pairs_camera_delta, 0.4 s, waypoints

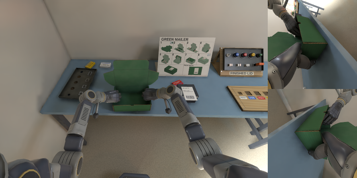R 97 58 851, -2 9 100, -100 6 -2, 5, tips 15 33 124, 21 53 126, 4 53 124, -12 53 121, -28 51 110. L -132 68 843, -3 5 100, -100 3 -4, 5, tips 15 -41 123, 21 -61 124, 4 -61 126, -13 -61 121, -27 -61 110. Base. Camera 1503, 0 -66 -75

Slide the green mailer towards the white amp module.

R: position x=+0 y=-1 z=+3 rotation rx=+0.0 ry=+0.0 rz=+0.1 grip=-5 thumb thumb_x=+2 thumb_y=+17 thumb_z=-6 index index_x=-1 index_y=-11 index_z=-5 middle middle_x=+0 middle_y=-3 middle_z=-2 ring ring_x=+0 ring_y=-2 ring_z=-1 little little_x=+1 little_y=-1 little_z=+0 | L: position x=+0 y=-1 z=+3 rotation rx=+0.2 ry=+0.1 rz=-0.2 grip=-5 thumb thumb_x=+1 thumb_y=-13 thumb_z=-5 index index_x=-1 index_y=+5 index_z=-1 middle middle_x=+0 middle_y=+6 middle_z=-2 ring ring_x=+0 ring_y=+2 ring_z=-1 little little_x=+0 little_y=+1 little_z=+0 | base forward=+87 left=+3 turn_left=+1.0
